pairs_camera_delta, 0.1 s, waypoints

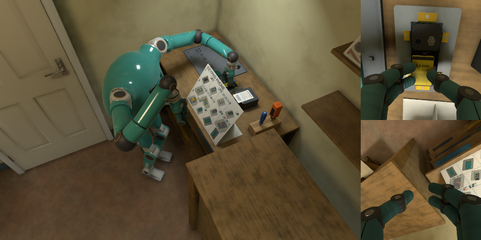R 16 -3 1276, 28 61 74, 13 -79 60, 22, tips 0 -20 145, 12 19 146, -12 19 147. L 326 -259 1885, -1 58 81, 45 73 -52, 16, tips 0 17 146, 12 -16 147, -12 -16 147. Base. Camera 2275, -3 -58 -82

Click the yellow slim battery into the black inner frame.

R: position x=+0 y=-1 z=+0 rotation rx=-0.4 ry=+0.0 rz=-0.1 grip=-1 thumb thumb_x=+0 thumb_y=+0 thumb_z=+0 index index_x=+0 index_y=-1 index_z=+0 middle middle_x=+0 middle_y=+0 middle_z=+0 | L: position x=+2 y=+5 z=+2 rotation rx=-0.1 ry=+0.3 rz=-0.2 grip=-15 thumb thumb_x=+0 thumb_y=-6 thumb_z=-2 index index_x=+0 index_y=+5 index_z=-2 middle middle_x=+0 middle_y=+5 middle_z=-2 | base forward=+0 left=+1 turn_left=+0.0
